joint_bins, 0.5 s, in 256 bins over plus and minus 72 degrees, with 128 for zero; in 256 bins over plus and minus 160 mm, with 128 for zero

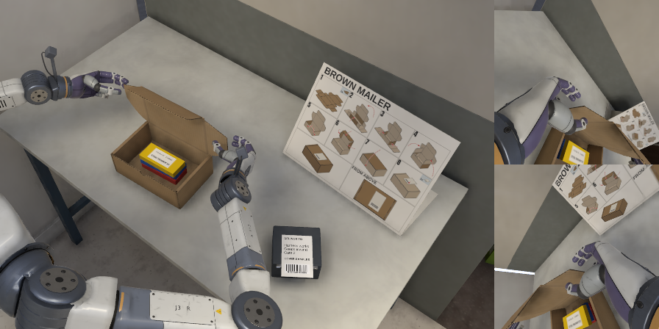R joints 57 47 -76 98 25 -20 148, 655 -86 189, 31 93 -18, 85 -35 -38, 46, tips 15 16 124, 24 77 125, 6 78 125, -10 40 66, -21 39 59. L joints 23 62 -34 101 63 -19 103, 625 283 191, 46 -87 -18, -78 -49 38, 45, tips 15 -17 124, 23 -77 125, 7 -78 126, -10 -40 66, -22 -39 60. Torso joints 727. Base. Camera -1 -675 1219, 48 38 -79, 63 -78 0

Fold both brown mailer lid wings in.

127 124 129 126 127 126 128 98 128 133 128 128 124 128 128 124 127 128 128 128 128 128 128 129 123 129 127 123 125 130 93 128 124 129 128 131 129 128 133 129 128 128 128 128 128 128 128 128 128 128
